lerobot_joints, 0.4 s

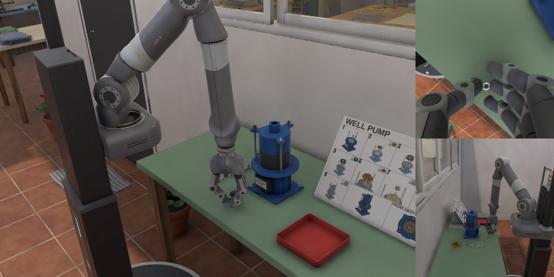R joints 41 39 -2 137 9 5 -16, 308 -233 52, -1 0 -100, 80 -61 -1, 8, tips 0 -15 175, 30 11 176, 0 17 179, -30 10 176. Torso joints 838. Camera -330 -1245 891, 44 78 -45, 85 -53 -8
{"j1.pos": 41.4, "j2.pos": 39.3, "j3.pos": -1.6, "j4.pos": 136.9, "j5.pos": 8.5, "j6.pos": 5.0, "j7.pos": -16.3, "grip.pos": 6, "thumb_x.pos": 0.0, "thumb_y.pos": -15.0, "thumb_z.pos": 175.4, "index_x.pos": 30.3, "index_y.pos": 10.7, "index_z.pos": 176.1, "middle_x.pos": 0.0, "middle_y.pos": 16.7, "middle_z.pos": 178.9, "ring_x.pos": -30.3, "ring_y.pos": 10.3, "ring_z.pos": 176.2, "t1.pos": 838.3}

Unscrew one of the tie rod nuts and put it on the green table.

{"j1.pos": 42.5, "j2.pos": 43.8, "j3.pos": -0.4, "j4.pos": 135.7, "j5.pos": 13.0, "j6.pos": 0.6, "j7.pos": -11.8, "grip.pos": 0, "thumb_x.pos": 0.0, "thumb_y.pos": -9.9, "thumb_z.pos": 173.2, "index_x.pos": 30.3, "index_y.pos": 10.8, "index_z.pos": 176.1, "middle_x.pos": 0.0, "middle_y.pos": 8.6, "middle_z.pos": 176.1, "ring_x.pos": -30.3, "ring_y.pos": 10.4, "ring_z.pos": 176.2, "t1.pos": 838.3}
